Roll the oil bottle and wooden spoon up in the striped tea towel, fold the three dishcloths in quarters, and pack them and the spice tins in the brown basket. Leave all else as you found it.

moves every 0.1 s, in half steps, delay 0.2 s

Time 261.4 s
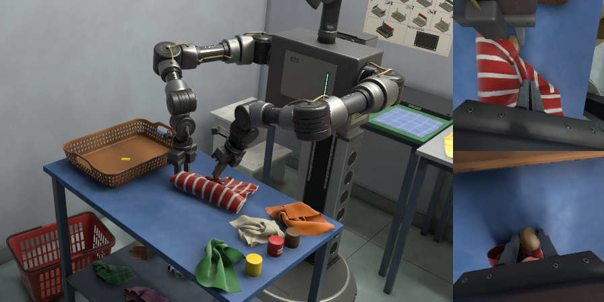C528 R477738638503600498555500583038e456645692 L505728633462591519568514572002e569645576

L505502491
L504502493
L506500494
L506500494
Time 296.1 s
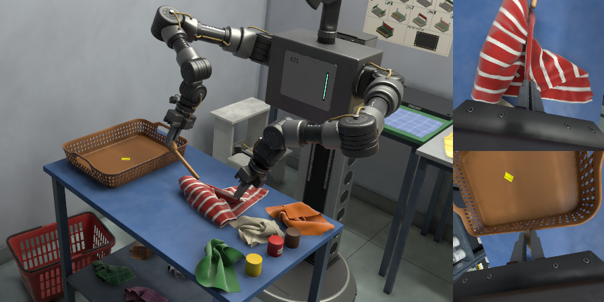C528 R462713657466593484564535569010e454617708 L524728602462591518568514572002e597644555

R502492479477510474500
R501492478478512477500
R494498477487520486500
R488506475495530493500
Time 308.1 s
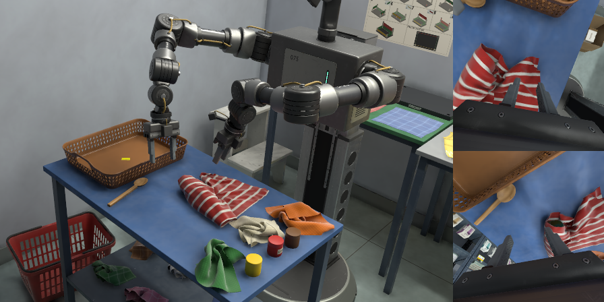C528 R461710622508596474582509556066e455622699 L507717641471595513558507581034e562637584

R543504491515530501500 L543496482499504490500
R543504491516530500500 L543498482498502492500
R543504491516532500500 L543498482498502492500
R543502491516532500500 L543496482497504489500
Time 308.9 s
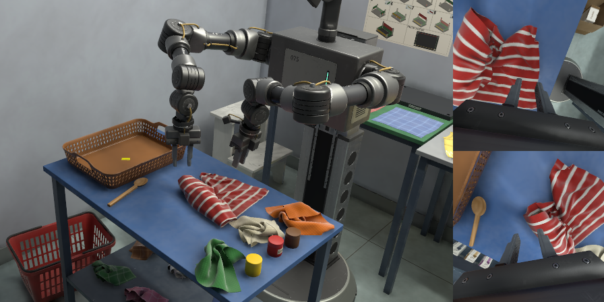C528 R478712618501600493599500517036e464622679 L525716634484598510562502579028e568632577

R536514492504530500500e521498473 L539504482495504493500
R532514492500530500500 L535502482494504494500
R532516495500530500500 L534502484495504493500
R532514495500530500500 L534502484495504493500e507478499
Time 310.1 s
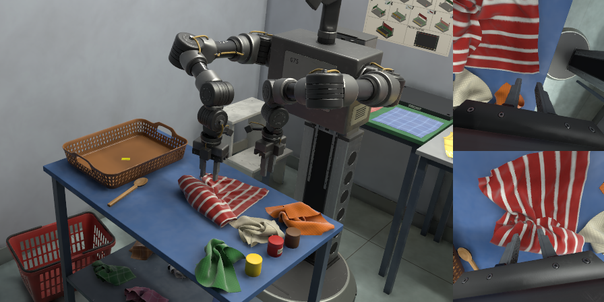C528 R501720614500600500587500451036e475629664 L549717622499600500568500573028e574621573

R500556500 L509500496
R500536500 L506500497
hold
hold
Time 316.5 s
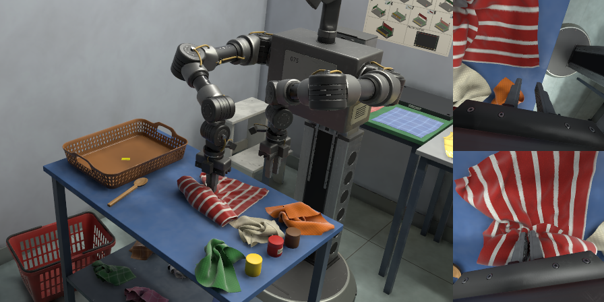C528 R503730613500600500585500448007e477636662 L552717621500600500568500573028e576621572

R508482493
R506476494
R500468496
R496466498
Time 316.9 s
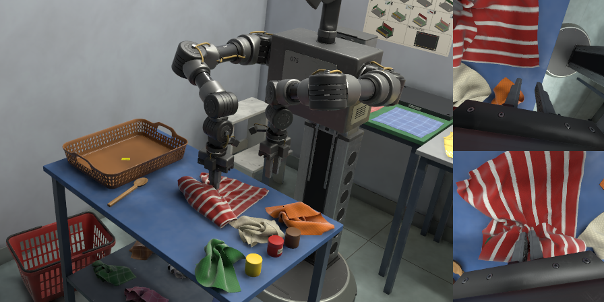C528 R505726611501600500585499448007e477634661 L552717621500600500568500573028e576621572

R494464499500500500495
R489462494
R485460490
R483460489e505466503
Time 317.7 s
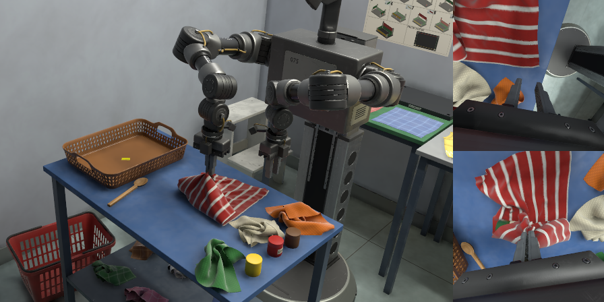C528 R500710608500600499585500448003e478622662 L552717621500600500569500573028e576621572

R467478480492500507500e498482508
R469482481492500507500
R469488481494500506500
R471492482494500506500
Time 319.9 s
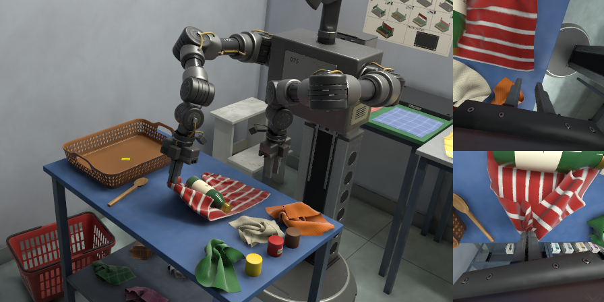C528 R470713590479595478585506448003e479624662 L552717621500600500569500573028e576621572

R473550483491500509500
R474550486491500509500
R482538488
R489530494
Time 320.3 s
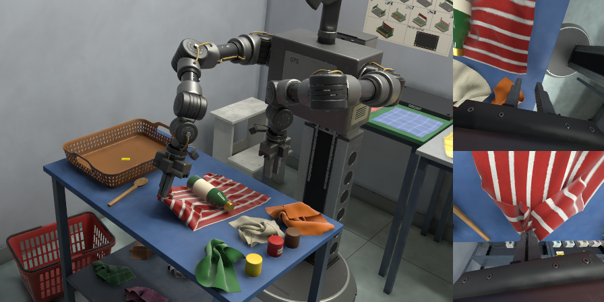C528 R463723585473592472585508447003e478634661 L552717621500600500568500573028e576621572

R496522495
R495520497
R496512498
hold
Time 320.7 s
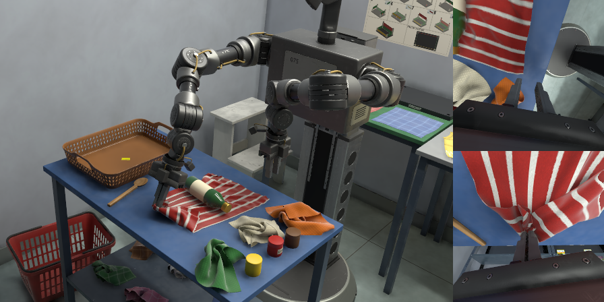C528 R460730583471591469584509447003e478640660 L552717621500600500568500573028e576621572

hold
hold
hold
R500500500500500500538
hold
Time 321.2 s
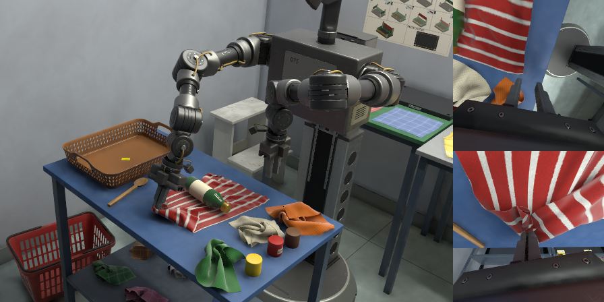C528 R460732583471591469584509447003e478641660 L552717621500600500568500573028e576621572

hold
hold
R500500500
hold
hold
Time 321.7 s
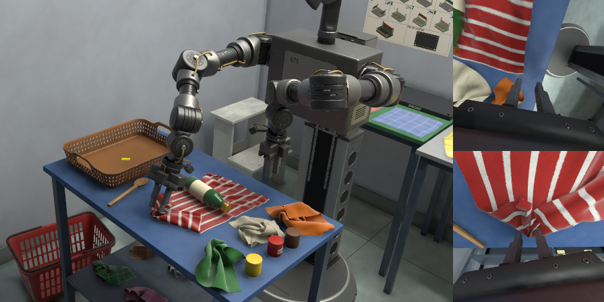C528 R460732583471591469584509447034e478641660 L552717621500600500568500573028e576621572

R502498501
R504492502
R504484505
R507474508
R511462513
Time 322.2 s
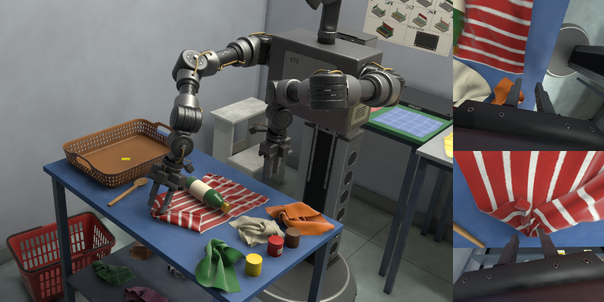C528 R460731583471591469585509447041e478641660 L552717621500600500568500573028e576621572

R511462513
R507482508
hold
hold
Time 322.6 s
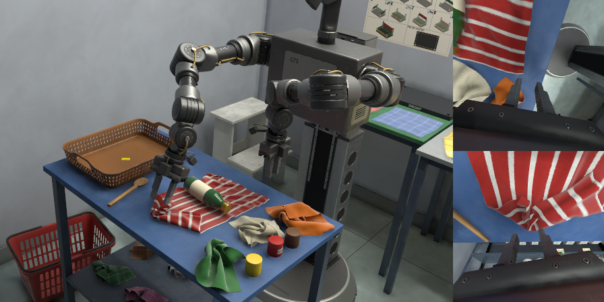C528 R462724585471591469584509447041e476636662 L552717621500600500569500573028e576621572

hold
hold
R508488518504488500539
R512480536508474502500e480462525
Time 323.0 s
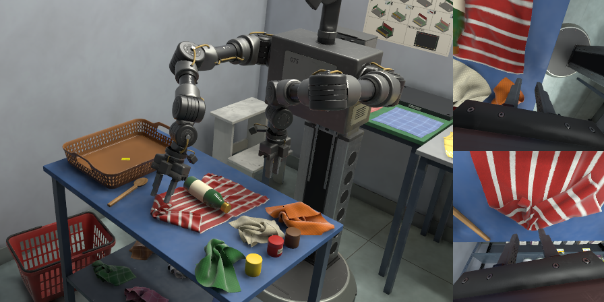C528 R462724586471591469584509447041e476635663 L552717621500600500568500573028e576621572

R515476544512468502500e479456530
R515476544512468502500
R515478544512468502500
R513478543512468502500
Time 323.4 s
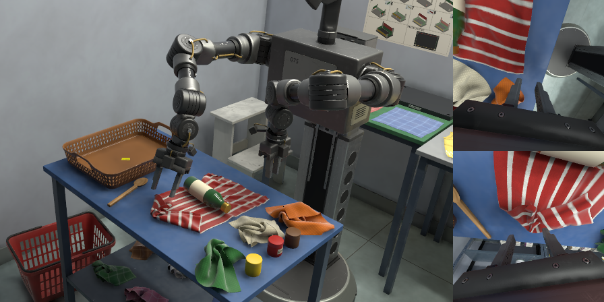C528 R464721592475592470591513461063e473630667 L552717621500600500569500573028e576621572

R513478543513468500500
R516478543512468499500
R518486539506470497500
R518492535499470493500
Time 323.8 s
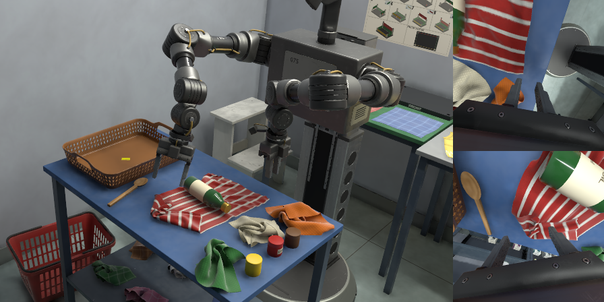C528 R467716601480594473598517486080e469623673 L552717621500600500568500573028e576621572

R519498533497470489500e471494550
R517498532495470488500e473494549
R519498533495470488500
R520498534497470489500
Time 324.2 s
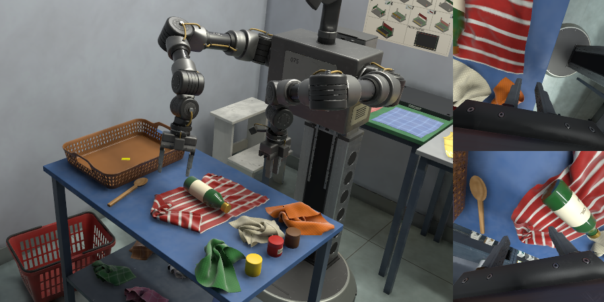C528 R471714609490595471599513508080e463620683 L552717621500600500568500573028e576621572

R520498534497470489500
R519498533495470488500
R519498533495470488500
R517498532496472491500
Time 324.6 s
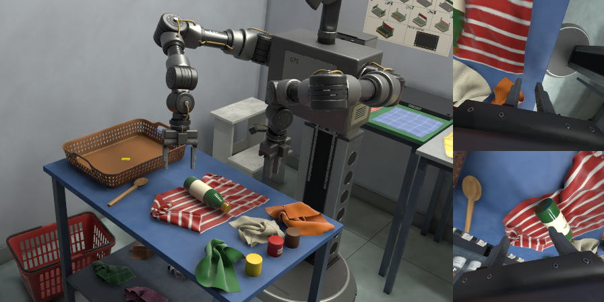C528 R475713616505594467595505530080e458620693 L552717621500600500569500573028e576621572

R512498520498482495500
hold
hold
hold
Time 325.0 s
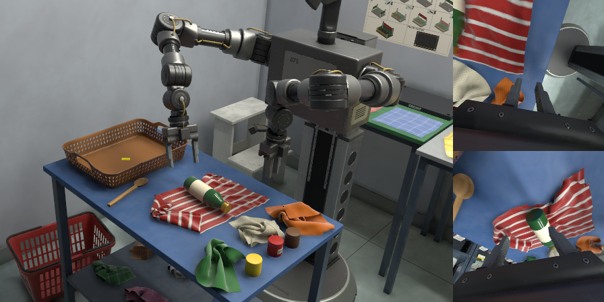C528 R478713622517593467588501548080e455622701 L552717621500600500569500573028e576621572

R494504490506512497460 L491496488500494500506
R485506481513524493460 L484494475500488500500
R485508474514528491460 L480492469500486500500
R486506472513528493473 L480494469500486500500
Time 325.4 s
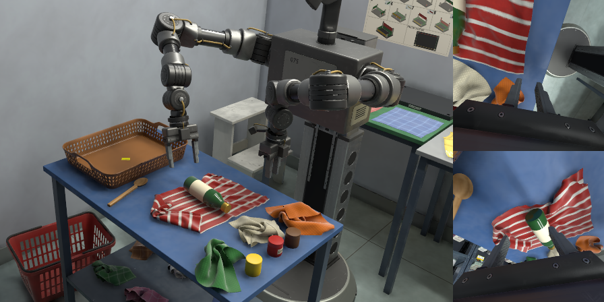C528 R478713622518593468589499545078e455622700 L551717620500600500567500574028e576621571

R485506476514528494500 L478492470499486502500
R487506477514528494500e518500458 L479492471499486502500
R485508476514528494500 L479492471500486500500
R485508476513526493500 L479494471500486500500
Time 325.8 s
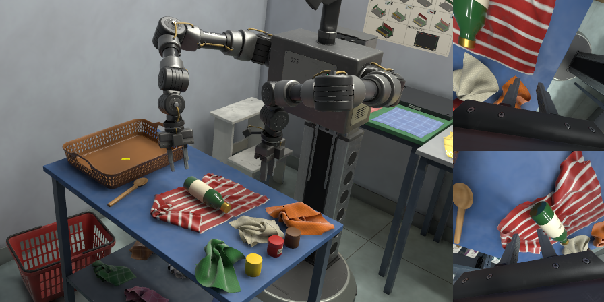C528 R475715616517595474596490525036e458623691 L547715613500600500559500581034e579621569

R486508475514528491500 L478494470500486500500
R486508475514528494500 L478492470500486500500
R489512474513528498500 L473494465500486500500
R494516474509528500500 L467496460499484502500
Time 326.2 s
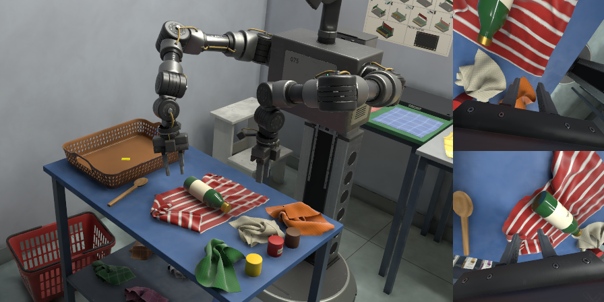C528 R472716611518597481598483503036e462625683 L542714607500600500550500586034e581620567

R496520473509528500500 L464496458499482502500e498496504
R496520473509530500500 L460496456498482499500
R496520473508530502500 L462496457500484500500
R496520473508530502500 L464498458500484500500
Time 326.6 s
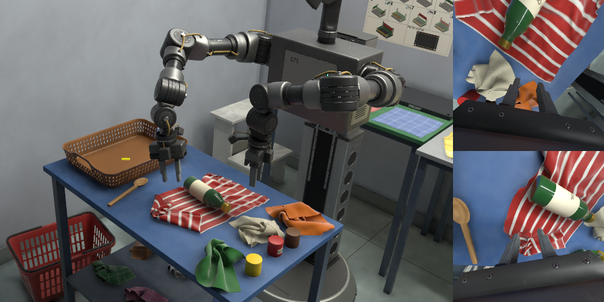C528 R470720605516598485596482481036e467629674 L535713598500600500539500592034e582620567

R497520471510530503500 L465498456499482502500
R498522474508526502500 L464496458499482502500
R500528484506516501500 L464496462500486500500
R500538496502506501500 L462500468500488500500
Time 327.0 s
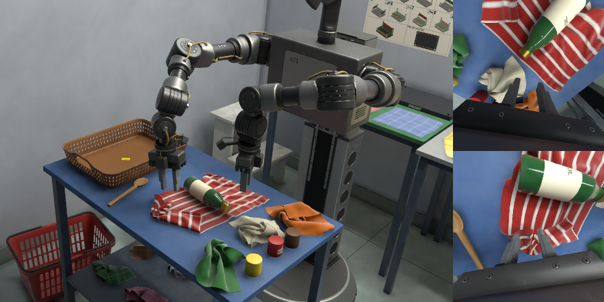C528 R469724599512599489590485458036e474634665 L527712589500600500527500596034e580621568

R501542498 L463500471497488501500
R500540500 L467500473497488501500
R501524498 L479500484
hold
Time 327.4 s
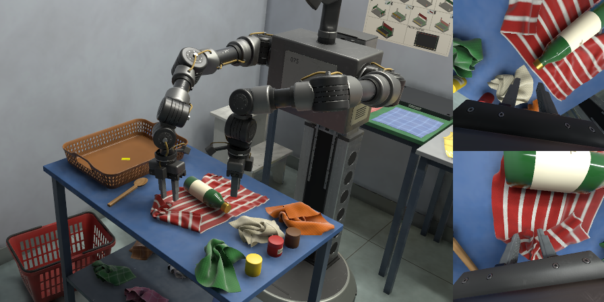C528 R469732597511599491586486451036e478641660 L519712581500600500517500598034e576622571

hold
R502500501
hold
hold
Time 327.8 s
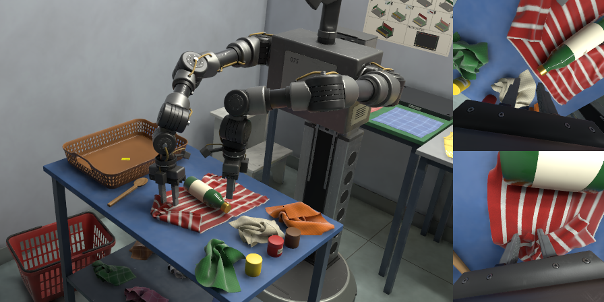C528 R469735597510599491586486451036e479643660 L517712579500600500515500599034e574623573

R500498500500500500464
R500498500
hold
hold
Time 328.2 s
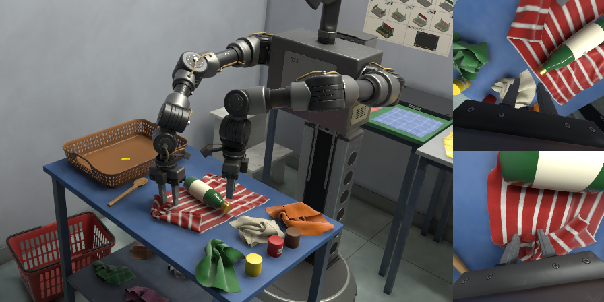C528 R469735597510599490586486451034e478643660 L517712579500600499515501599034e574623573

hold
hold
hold
hold
R494490503 L486508501500494500500
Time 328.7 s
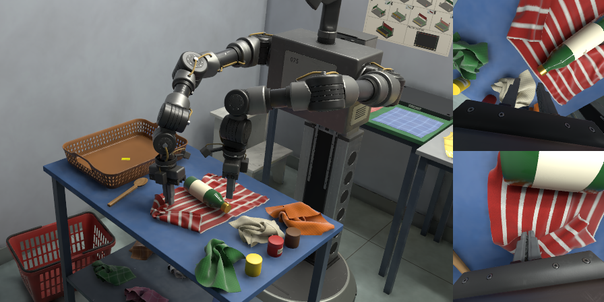C528 R469735597510599490586486451002e478643660 L517712579500600499515501599034e574623573

R486482504 L470518502500490500500
R482478504e496478503 L464524503501490498500
R483480507 L464524503502490501500
R486478506 L465524502502488501500
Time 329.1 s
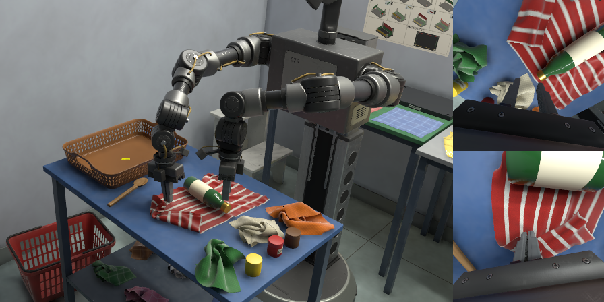C528 R468733597510599490586486451002e478642660 L513714580500600500510500599034e571625575

R484478505 L468522501500490500500
R479484505495498502500 L469522504500494500500
R475492505489498503500 L469524506
R472494505484500505500 L471524507
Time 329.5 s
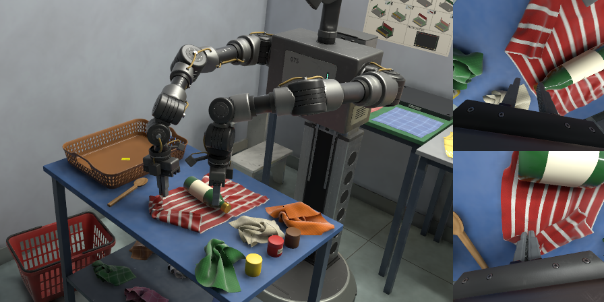C528 R464728598510599490586486452002e477638661 L505719580500600501503499600034e564630582

R474494506484500505500 L471522507
R474492506484498505500 L473522508
R475492505485498503500 L474524506
R473494504485500503500 L473524504
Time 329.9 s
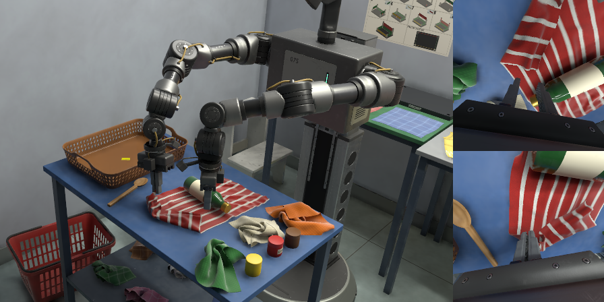C528 R458727600507598479587484454002e470637670 L499724582500600501502499600034e558636590

R475494505486500504500 L475522505e476534553
R485496503491500504500 L482512504e485518533
Le495502509
hold
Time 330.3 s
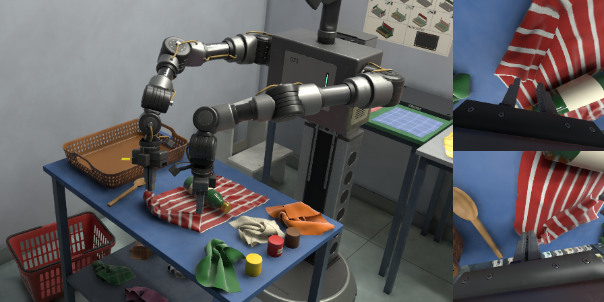C528 R452726601504595470588482456002e463637678 L494729583500600501502499600034e552643601

hold
L500500500
hold
R498500504 L499500502
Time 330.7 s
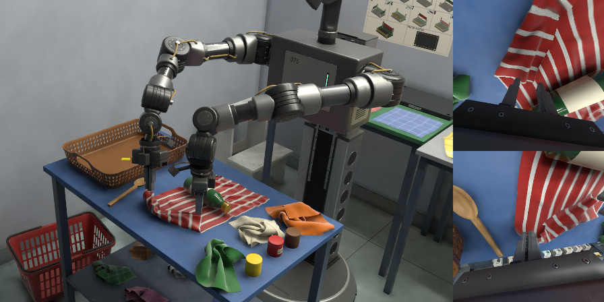C528 R453726600503595469588482456002e463637679 L493729582500600501502499600034e552643602

L501500503
hold
L500498500
hold
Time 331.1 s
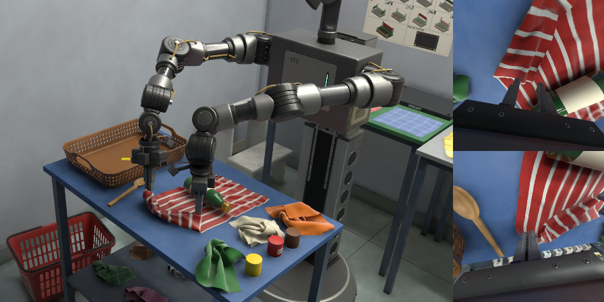C528 R452726601504595469588482456002e463637679 L493729583500600501502499600034e552643602

hold
hold
L500510500
L497520501
L497526501
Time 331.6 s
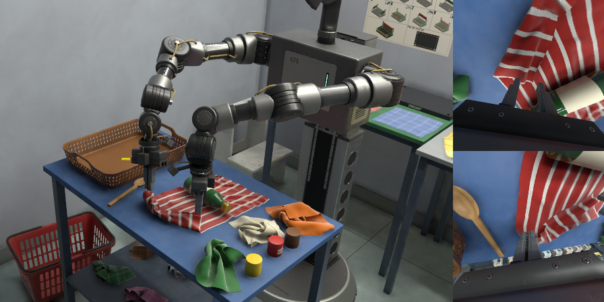C528 R452726601504595469588482456002e463637679 L493729583500600501502499600034e552643602

L497524501497500501500
L498524499e497516505
L498524499e500514504
L499516502
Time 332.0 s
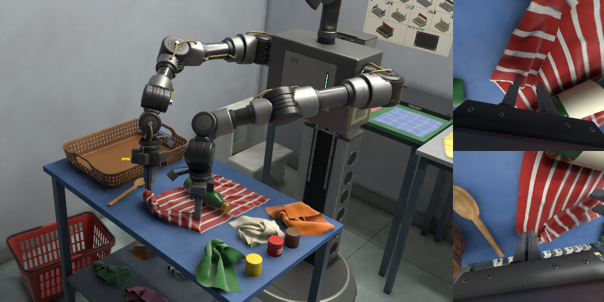C528 R452726601504595469588482456002e463637679 L493734583500600500502500600034e551648604

hold
R500500500
hold
hold
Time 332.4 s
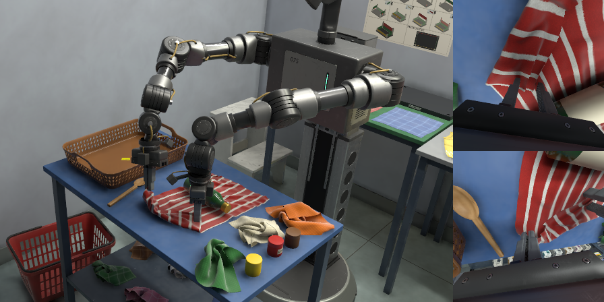C528 R452726601504595469588482456002e463637679 L492737583500600500502500600034e551650605

hold
L501500498
L502498496
hold
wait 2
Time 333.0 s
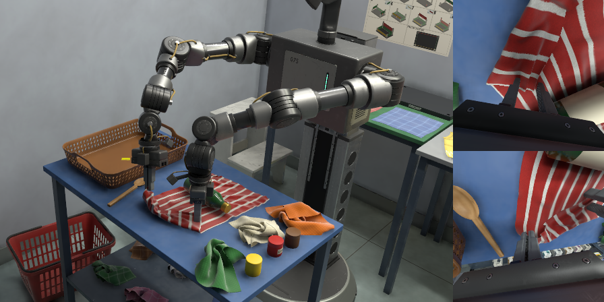C528 R452726601504595469588482456002e463637679 L492737583500600500502500600034e551649605

L500500500500500500490
L500500500500500500490
L500500500500500500490
L500500500500500500490
L502500501500500500490
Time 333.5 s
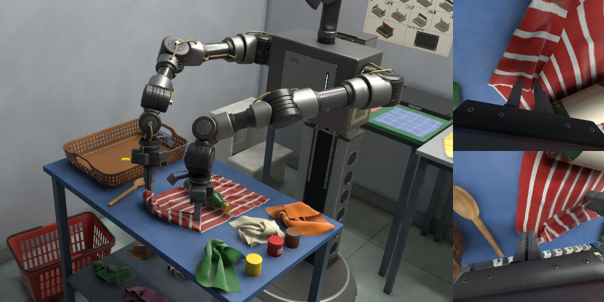C528 R452726601504595469588482456002e463637679 L492737583500600500502500600024e551649605

L502500501500500500490
hold
L500500500500500500493
L500500500500500500493
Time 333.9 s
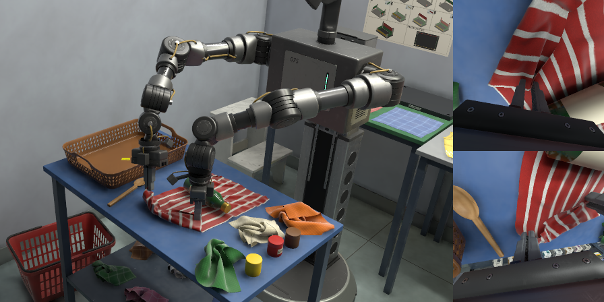C528 R452726601504595469588482456002e463637679 L493737583500600500502500600014e551649605

hold
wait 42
R498498499 L501488498
L500476496
R498496499 L501470494501500498495
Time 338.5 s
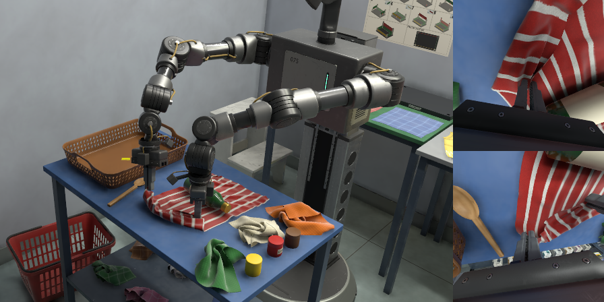C528 R452726601504595469588482456002e463637679 L492737583500600500502500600007e551649605

R498496499 L502470492500502500500
R493494496497500505500 L496470482494508506500
R489494494494500511500 L492470468487514511500
R488494493495500513500 L491470461484518512500
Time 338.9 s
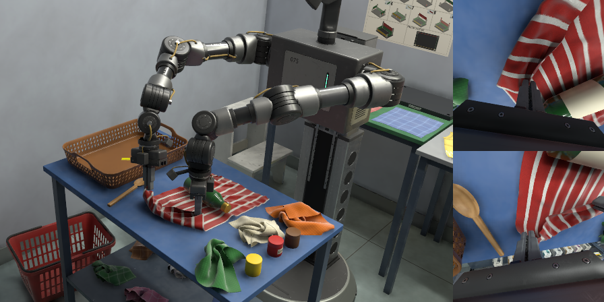C528 R452725600504595469588482456002e463636679 L493731581500600500503500600003e551645603

R487494495495500513500 L490470463482518513500
R487494495495500513500 L489470465482518513500
R487494495496500512500 L488470467484518512500e524476460
R492496498498500508500 L493482478491510509500
